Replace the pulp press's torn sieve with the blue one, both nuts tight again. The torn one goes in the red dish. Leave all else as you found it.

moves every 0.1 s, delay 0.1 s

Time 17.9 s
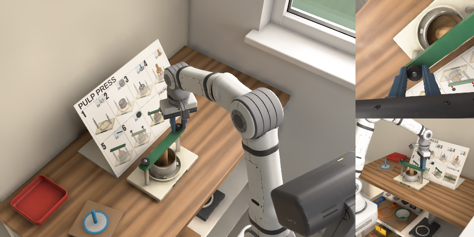C548 R500779493500600500406500467025e543682421

R500495501500440501500
R500495501500440501500
R500495501499439501500
R500495501499439501500
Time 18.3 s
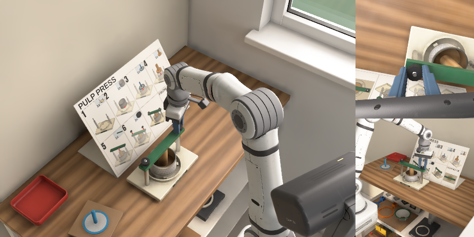C548 R500779493501600500477500403025e543682420

R500495501499440501500
R500495501499440501500
R500495501499440501500
R500495501499440501500
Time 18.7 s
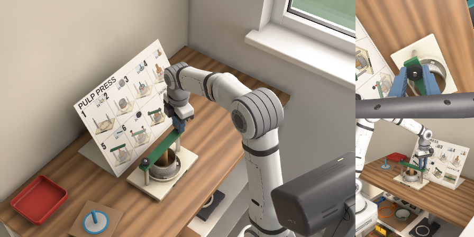C548 R500779494500600500562500422025e543682420

R500495501500440500500
R500495501500440500500
R500495501500444501500
R500495501500465500500
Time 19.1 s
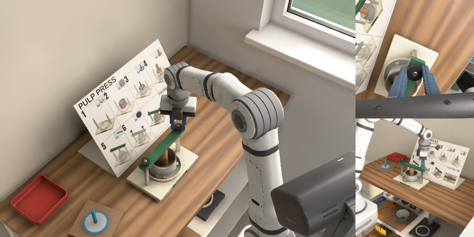C548 R500779494500600500600500500025e543682420

R500495501500487500500
hold
hold
R500495501500500500510
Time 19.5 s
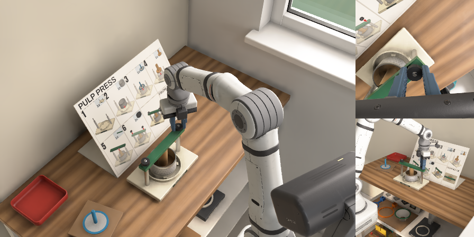C548 R500779494500600500595500530025e543682420

hold
hold
hold
R500501500500504500500
